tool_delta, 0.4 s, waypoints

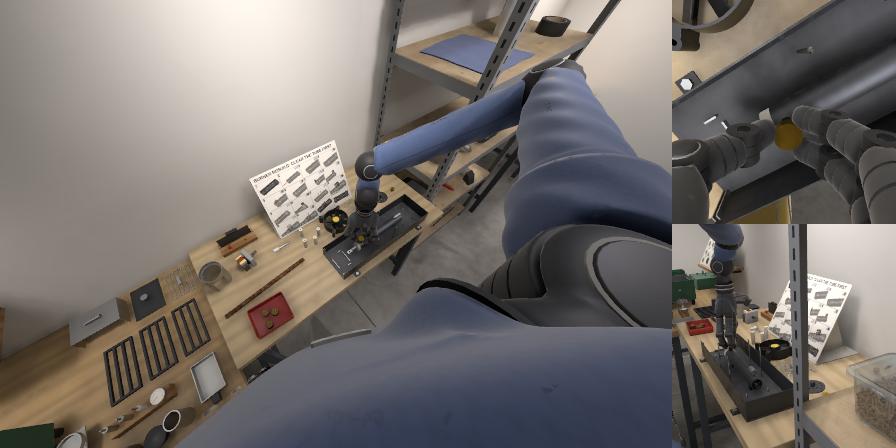R 99 799 486, 1 100 0, 100 -1 6, 12, tips 0 -18 176, 15 16 178, -15 18 177. Base. Head -24 55. Camera 1727, 0 82 57, 100 0 0

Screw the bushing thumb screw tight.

R501501500500500590488t500516494i500488496m500489496 B500500500
